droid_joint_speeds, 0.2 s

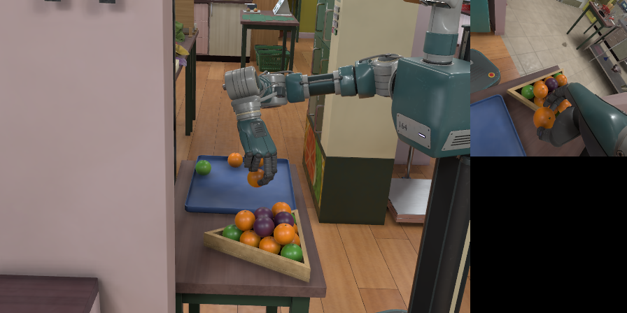R joints 75 32 -64 94 95 -90 -40, 507 -28 906, 2 -21 -98, -17 96 -21, 38, tips 15 18 124, 24 71 125, 6 72 125, -10 43 56, -22 42 51. Torso joints 596. Camera 973 1044 1419, -33 -87 -37, -94 34 3

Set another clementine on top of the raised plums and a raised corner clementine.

[0.17, -0.62, -0.07, -0.54, -0.13, -0.01, 0.09, 0.76, 0.000, 0.000, 0.000, 0.000, 0.000, 0.000, 0.000, 0.000, 0.000, 0.000, 0.000, 0.000, 0.000, 0.000, 0.000, 0.000]
